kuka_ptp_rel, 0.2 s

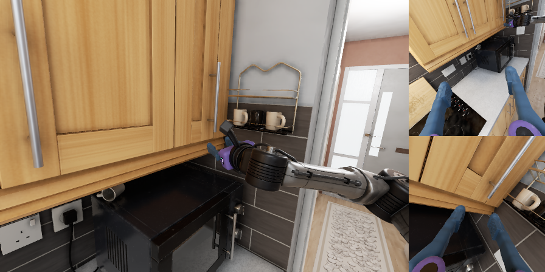R joints 128 60 -105 109 27 -82 -118, 594 -423 198, 84 -53 -3, -51 -81 29, 45. L joints 37 68 40 121 -63 85 7, 316 355 214, 69 -70 -19, -71 -70 0, 100. Torso joints 299. Camera 306 40 332, 59 -78 -20, -79 -61 5

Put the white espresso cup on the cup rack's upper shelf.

R: PTP_REL {A1 -2.67, A2 0.77, A3 -0.71, A4 0.86, A5 -1.64, A6 8.18, A7 -1.38}
R: GRIP(48.7)
L: PTP_REL {A1 -0.03, A2 -0.05, A3 0.02, A4 -0.03, A5 -0.02, A6 0.04, A7 -0.04}
